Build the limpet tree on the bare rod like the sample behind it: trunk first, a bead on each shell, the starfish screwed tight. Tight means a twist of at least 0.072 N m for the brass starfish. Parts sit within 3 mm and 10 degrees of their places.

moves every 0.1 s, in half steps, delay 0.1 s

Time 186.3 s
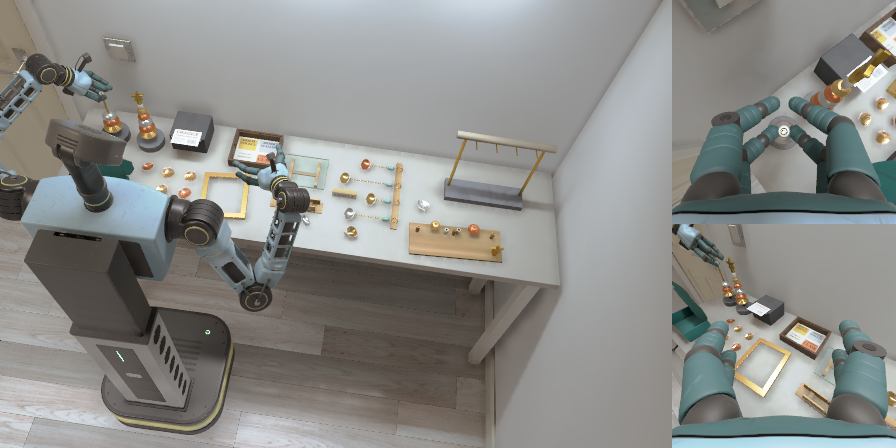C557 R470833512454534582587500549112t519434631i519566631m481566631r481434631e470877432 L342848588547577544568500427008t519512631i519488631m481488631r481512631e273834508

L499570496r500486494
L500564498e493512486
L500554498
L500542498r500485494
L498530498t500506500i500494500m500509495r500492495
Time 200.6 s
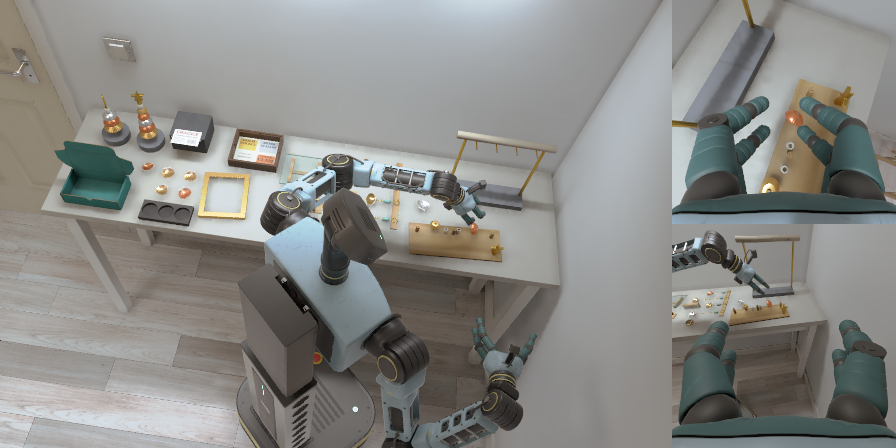C557 R627833386526534590596500472112t519434631i519566631m481566631r481434631e569877331 L631868506562576517525500403031t519524631i519477631m481476631r481524631e523840514

L408380533500516502500
L406380532500516502500
L406380532500516500500
L406380532500518500500
L408380533500518500500e439450529
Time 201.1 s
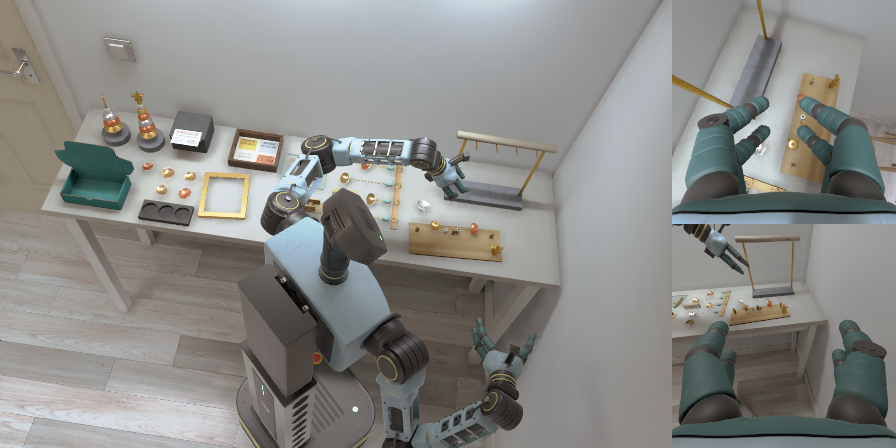C557 R627833386526534590596500472112t519434631i519566631m481566631r481434631e570877331 L615847511564576511516501401031t519524631i519477631m481476631r481524631e512835521

L410384531500516502500
L417392528500514502500
L430410523498512502500
L448432516
L467458510500506500500
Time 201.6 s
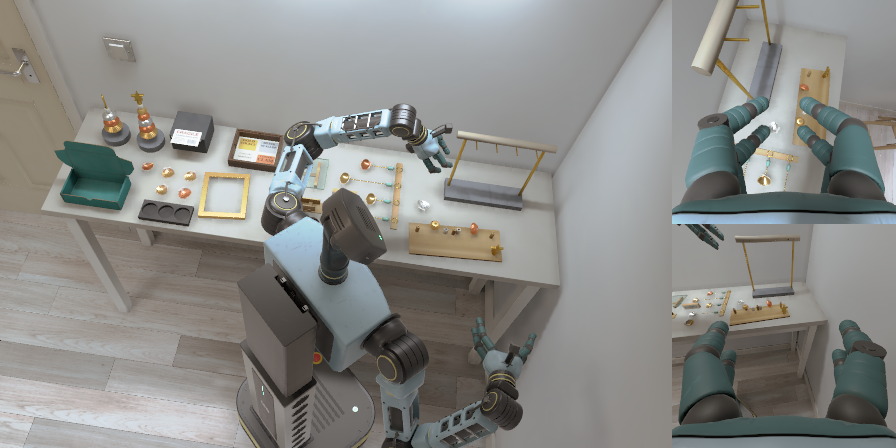C557 R627833386526534590596500472112t519434631i519566631m481566631r481434631e570877331 L599827517564577504506500400031t519524631i519477631m481476631r481524631e501826526

L483478505500504500500
hold
hold
hold
hold
L499510494499502504500t500509500i500490500m500491500r500509500
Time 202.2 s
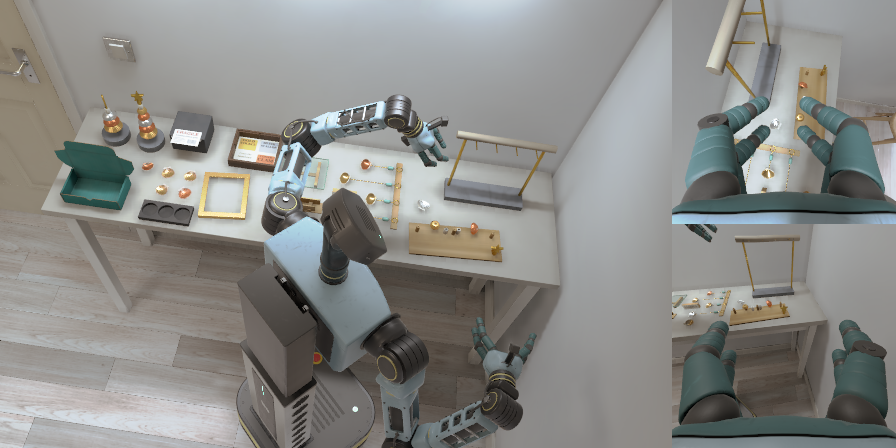C557 R627833386526534590596500472112t519434631i519566631m481566631r481434631e570877331 L597823518564577503504500400031t519524631i519477631m481476631r481524631e499824526

L504526489500506508500
L511552476501510516500t500508500r500508500
L517576467501516525500
L523600456500520531500
L525616448501524535500
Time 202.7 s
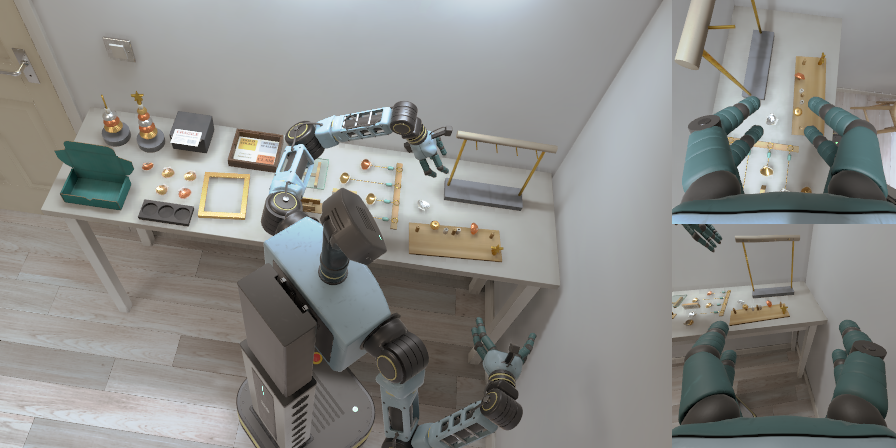C557 R627833386526534590596500472112t519434631i519566631m481566631r481434631e570877331 L599834513555584498497500400050t519533631i519467631m481468631r481532631e504827525

L525624444503526537500
L526626442504526540500e564518476
L525620444507524538500e565518472
L522610449508522534500
L516588458505518525500
